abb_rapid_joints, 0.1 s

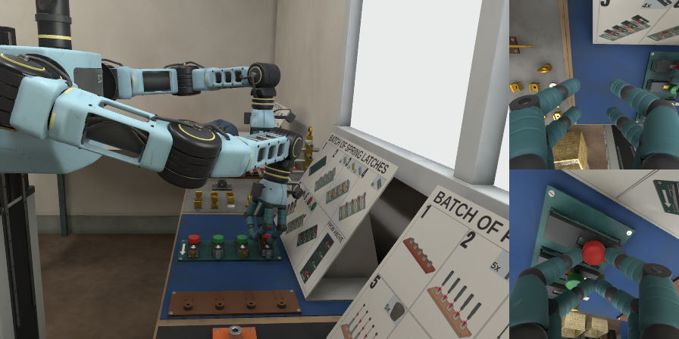R joints 70 4 -78 59 -106 101 -63, 488 -21 49, -21 -11 -97, 46 -89 0, 18, tips 19 -17 130, 19 17 131, -19 6 127, -19 -5 127. L joints 93 45 -87 94 -88 95 -40, 506 197 189, 0 -1 -100, 0 -100 1, 30, tips 19 23 131, 19 -23 131, -19 -23 131, -19 23 131. Torso joints 665. Base. Camera 371 -888 419, 11 97 -24, 99 -10 4
T_ROB_R: MoveAbsJ [69.9,3.9,-77.8,59.3,-106.4,100.7,-63.4], vmax, fine, tool0;
T_ROB_R: g_MoveTo 17.9;
T_ROB_R: Set_thumb [18.6,-17.3,130.4];
T_ROB_R: Set_index [18.6,16.8,131.0];
T_ROB_R: Set_middle [-18.6,5.9,126.7];
T_ROB_R: Set_ring [-18.6,-5.5,126.8];
T_ROB_L: MoveAbsJ [92.8,44.8,-86.7,94.1,-87.7,94.7,-40.4], vmax, fine, tool0;
T_ROB_L: g_MoveTo 29.6;
T_ROB_L: Set_thumb [18.5,23.0,131.0];
T_ROB_L: Set_index [18.6,-22.8,130.9];
T_ROB_L: Set_middle [-18.6,-23.1,131.1];
T_ROB_L: Set_ring [-18.6,22.9,130.8];
Set_torso [665.0];
Set_base [0.0,0.0,0.0];

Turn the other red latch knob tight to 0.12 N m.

T_ROB_R: MoveAbsJ [66.4,7.2,-72.1,62.6,-105.2,97.6,-27.2], vmax, fine, tool0;
T_ROB_R: g_MoveTo 2.9;
T_ROB_R: Set_thumb [18.8,-1.9,124.6];
T_ROB_R: Set_index [18.6,-7.2,120.0];
T_ROB_R: Set_middle [-18.6,-4.8,120.9];
T_ROB_R: Set_ring [-18.6,5.2,120.9];
T_ROB_L: MoveAbsJ [92.7,44.8,-86.7,94.0,-87.7,94.7,-40.4], vmax, fine, tool0;
T_ROB_L: g_MoveTo 29.9;
T_ROB_L: Set_thumb [18.5,23.8,131.3];
T_ROB_L: Set_index [18.6,-22.9,130.8];
T_ROB_L: Set_middle [-18.6,-23.5,131.2];
Set_base [-0.1,0.0,0.0];
